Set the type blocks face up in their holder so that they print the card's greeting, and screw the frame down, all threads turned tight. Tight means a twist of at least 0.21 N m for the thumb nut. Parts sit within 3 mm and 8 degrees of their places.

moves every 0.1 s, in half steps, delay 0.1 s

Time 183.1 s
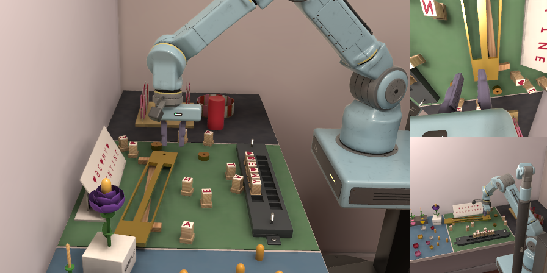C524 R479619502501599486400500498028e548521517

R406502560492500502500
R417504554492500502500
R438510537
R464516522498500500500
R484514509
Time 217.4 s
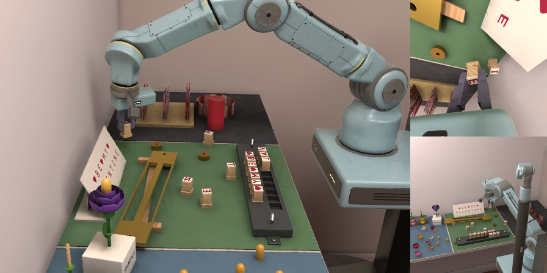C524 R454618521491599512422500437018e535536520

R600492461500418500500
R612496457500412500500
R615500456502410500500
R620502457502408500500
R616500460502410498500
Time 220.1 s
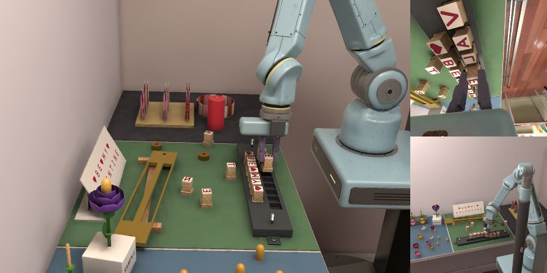C524 R543622491501599485600500504018e567502536

R498510500
R500510500
R502512502
R500512500
R500510500
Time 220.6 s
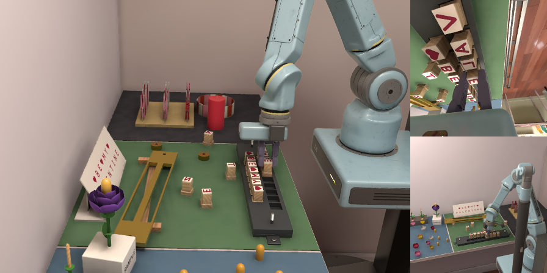C524 R543625492501599485600500504018e564504534

R500510500
R500508500
R500504500
hold
hold
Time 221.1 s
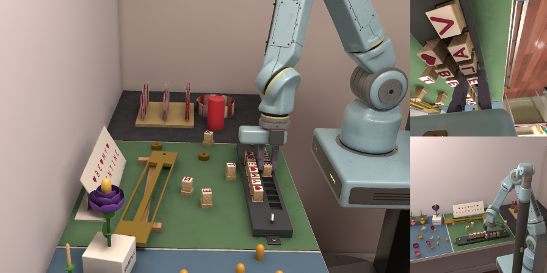C524 R543627492501599485600500504018e563505533

R500502500500500500510
R500502500500500500504
R500490502
R500468502
R495458513504504499505
R480462531510510500500
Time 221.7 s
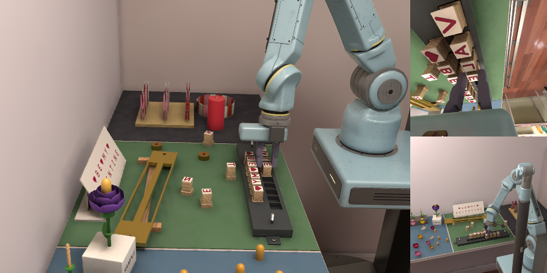C524 R543625492501599485600500504022e565503535

R461476551514516499500
R447490572518522498500
R437500582520524498500
R436502587522524498500
R435502591522524498500
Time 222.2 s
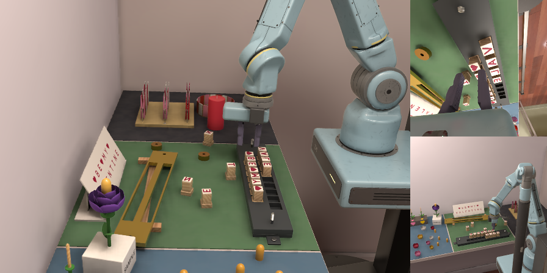C524 R532619507500600499599500487027e568501539

R435502589522524496500
R438502584521524494500
R441504580521524494500
R454508563517520494500
R470512541509514496500
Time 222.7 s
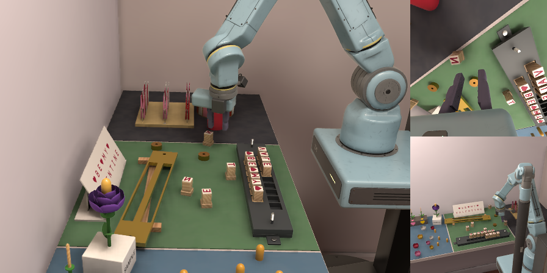C524 R514620531507598518594500465027e559506542

R482514522506506499500
R494512509
hold
hold
R500500498
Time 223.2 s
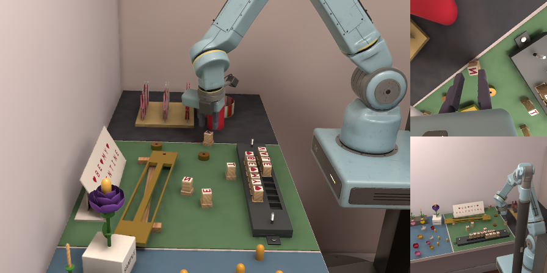C524 R510622537510597523591500459027e554510542

hold
hold
R502520502
R504540501
R500540502
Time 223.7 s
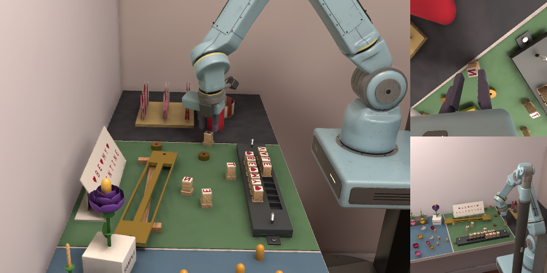C524 R510625537510597523591500459027e554510542

R496526503
R496512503
R498504500
hold
R500500500500500500484
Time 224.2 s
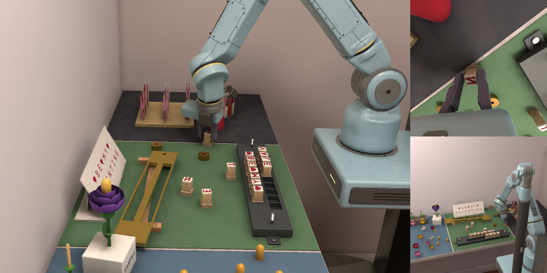C524 R510630537510597523591500459027e549514541

hold
hold
hold
hold
hold
R500488500
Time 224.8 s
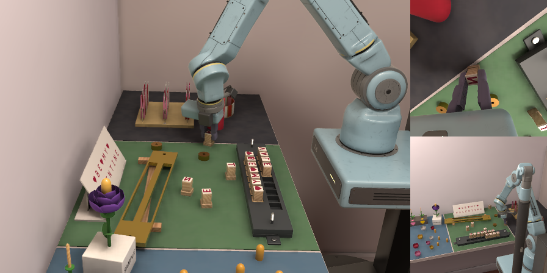C524 R510630537510597523591500459018e550514541

R500464500
R505444493500496500500
R512438481500492500500
R526446460500488500500
R542466434500482498500
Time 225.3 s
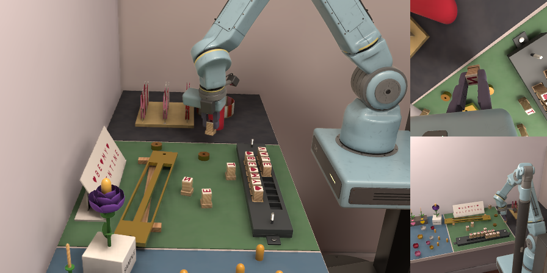C524 R511620536509597523592500462018e557508541

R552484416500478498500
R555496411500478500500
R557500409500480500500
R559500408500480500500
R558500406500478500500
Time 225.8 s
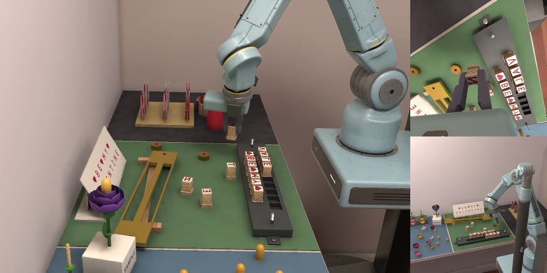C524 R525615514505597524598500480018e566503532

R558500406500478500500
R555504409500480498500
R549508421500482498500
R537516441500486500500
R522524469500492500500
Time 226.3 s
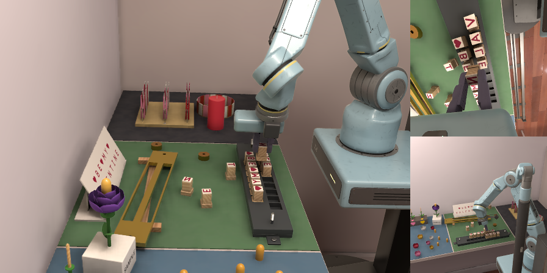C524 R540616489500597525600500500018e570504520

R510524488498496500500
R502516498
hold
R500502500
hold
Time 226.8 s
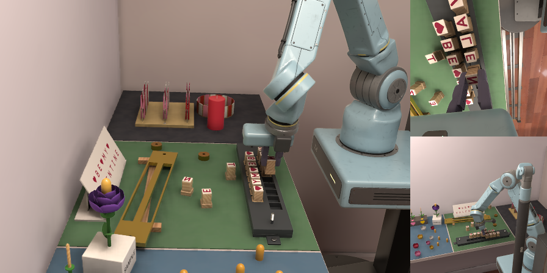C524 R543620485499597525600500504018e569506516

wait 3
R500502500
R500506500
R500510502
R498512502
R498512500
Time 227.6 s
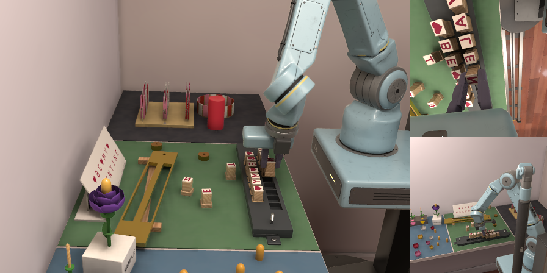C524 R543622485499597525600500504018e568507516

R500512500
R500510502
R500510502
R500512500
R500512500
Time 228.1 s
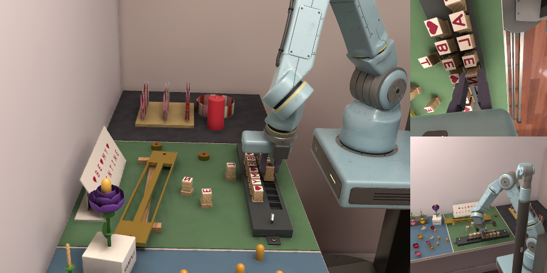C524 R543625485499597524600500504018e566508514

R500510500
R500510500
R500512500
hold
hold
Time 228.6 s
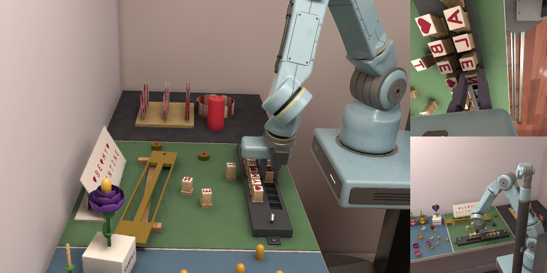C524 R543628485499597525600500504018e565510513

R502502500500500500510
R502502500500500500503
R500500500
R500482502
R498460502500502500504
